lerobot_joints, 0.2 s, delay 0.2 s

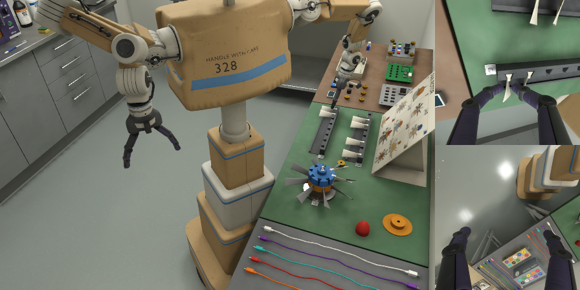R joints -16 131 20 132 -61 28 63, 272 -384 1168, 0 0 -100, 0 100 0, 126, tips 0 -74 146, 0 74 147. L joints 32 84 -148 82 29 19 -131, -49 550 830, 1 -29 -96, 66 -71 22, 13, tips 0 15 146, 0 -15 147. Torso joints 641. Base. Camera 1055 -497 1809, -72 28 -63, 42 90 -8
{"right_j1.pos": -15.7, "right_j2.pos": 131.2, "right_j3.pos": 20.1, "right_j4.pos": 132.5, "right_j5.pos": -60.7, "right_j6.pos": 27.6, "right_j7.pos": 63.1, "right_grip.pos": 100, "right_thumb_x.pos": 0.0, "right_thumb_y.pos": -74.4, "right_thumb_z.pos": 146.1, "right_index_x.pos": 0.0, "right_index_y.pos": 73.6, "right_index_z.pos": 146.7, "left_j1.pos": 31.9, "left_j2.pos": 84.1, "left_j3.pos": -147.9, "left_j4.pos": 81.7, "left_j5.pos": 28.9, "left_j6.pos": 18.9, "left_j7.pos": -131.0, "left_grip.pos": 11, "left_thumb_x.pos": 0.0, "left_thumb_y.pos": 15.4, "left_thumb_z.pos": 145.9, "left_index_x.pos": 0.0, "left_index_y.pos": -14.7, "left_index_z.pos": 146.5, "t1.pos": 640.6, "forward.pos": 0.0, "left.pos": 0.0, "turn_left.pos": 0.0}

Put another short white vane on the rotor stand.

{"right_j1.pos": -15.8, "right_j2.pos": 131.3, "right_j3.pos": 20.2, "right_j4.pos": 132.4, "right_j5.pos": -60.7, "right_j6.pos": 27.7, "right_j7.pos": 63.1, "right_grip.pos": 100, "right_thumb_x.pos": 0.0, "right_thumb_y.pos": -74.4, "right_thumb_z.pos": 146.1, "right_index_x.pos": 0.0, "right_index_y.pos": 73.6, "right_index_z.pos": 146.8, "left_j1.pos": 23.5, "left_j2.pos": 80.7, "left_j3.pos": -140.8, "left_j4.pos": 79.2, "left_j5.pos": 30.0, "left_j6.pos": 17.0, "left_j7.pos": -129.5, "left_grip.pos": 11, "left_thumb_x.pos": 0.0, "left_thumb_y.pos": 15.4, "left_thumb_z.pos": 145.9, "left_index_x.pos": 0.0, "left_index_y.pos": -14.7, "left_index_z.pos": 146.6, "t1.pos": 640.3, "forward.pos": 0.0, "left.pos": 0.0, "turn_left.pos": 0.0}
